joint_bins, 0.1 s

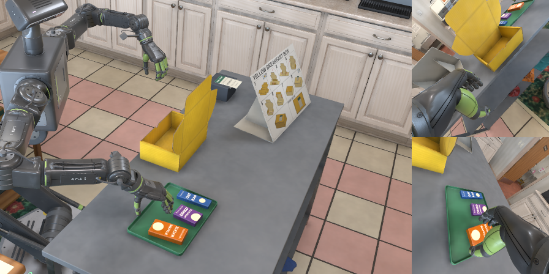R joints 61 91 -67 102 97 -48 -13, 438 -449 907, 0 0 -100, 93 36 0, 69, tips 15 5 125, 21 89 126, 4 89 126, -12 89 122, -28 91 109. L joints 91 78 -80 117 99 -63 -6, 421 271 992, -1 -1 -100, -71 70 0, 52, tips 15 -13 124, 21 -80 126, 4 -80 125, -12 -81 121, -27 -83 110. Torso joints 375. Base. Camera 451 -1504 1946, 10 81 -58, 99 -7 8

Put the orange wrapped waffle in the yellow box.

129 122 130 117 139 119 104 183 128 128 128 128 128 128 128 128 128 128 128 128 128 128 128 128 128 128 128 128 128 128 138 128 128 128 128 128 128 128 128 128 128 128 128 128 128 128 128 128 128 128
